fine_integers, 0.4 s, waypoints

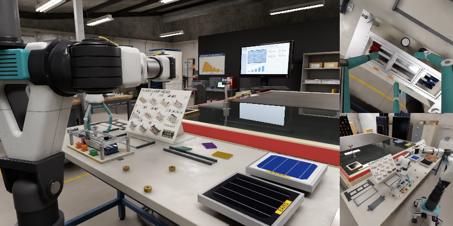R 498 170 92, 6 12 -99, -43 -90 -13, 102, tips 0 -58 199, 50 28 200, -50 28 200. Base. Camera -424 -527 374, 93 32 -18, 32 -95 -2
49767,17005,9182,-29393,6626,-466,10177,0,-5756,19934,4953,2848,19954,-4958,2846,19954,0,0,0

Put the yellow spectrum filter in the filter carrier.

49890,16412,10371,-29404,6630,-457,10735,0,-5870,19927,5141,2969,19952,-5136,2970,19952,3,-6,1
